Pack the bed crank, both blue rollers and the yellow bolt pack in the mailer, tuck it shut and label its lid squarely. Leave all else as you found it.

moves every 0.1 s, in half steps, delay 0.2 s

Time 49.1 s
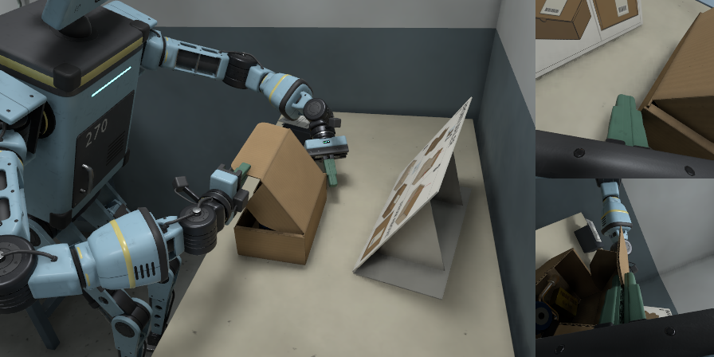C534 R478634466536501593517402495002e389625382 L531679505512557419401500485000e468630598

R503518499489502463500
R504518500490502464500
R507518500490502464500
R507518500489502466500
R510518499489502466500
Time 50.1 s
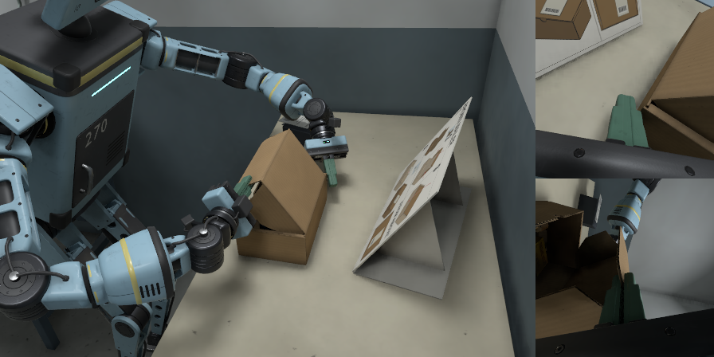C534 R480642466535495594451414514002e388638388 L531679505512557419401500485000e468630598

hold
hold
R503500499500500500500
hold
R500500500
hold
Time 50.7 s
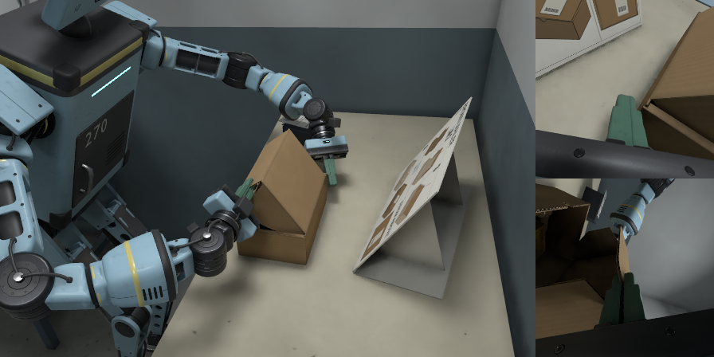C534 R481643465534495594441421517002e389639388 L531679505512557419401500485000e468630599

hold
R502502501500500500518
R503504502
R503506502502502501500 L501500498
hold
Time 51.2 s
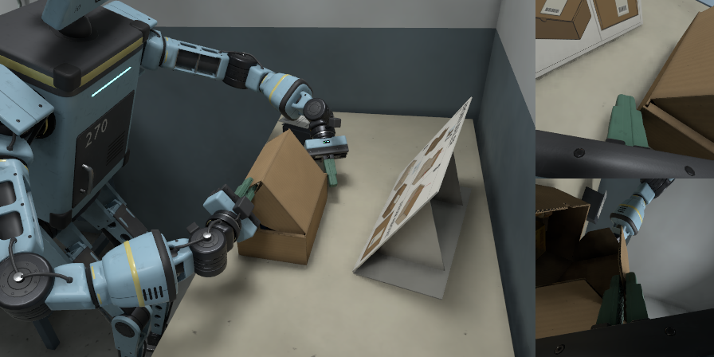C534 R481643465534495594442420517013e389639388 L532679505512557419401500485000e468630599

R504504500
hold
R499498502501500505500
R492490502504500514500
R488480500507500525500
